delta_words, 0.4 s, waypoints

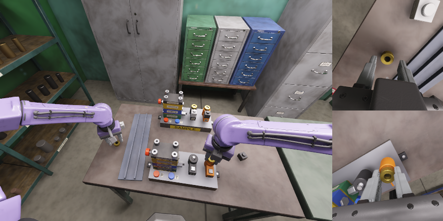R 187 552 233, 0 100 0, 89 0 -45, 29. L -259 629 360, 0 100 0, 94 0 35, 46. Base. Camera 670, 0 74 67, 100 0 0

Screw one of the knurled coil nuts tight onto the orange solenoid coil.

R down 1 cw 58 tipright 1 close 29 L right 0 B500500500
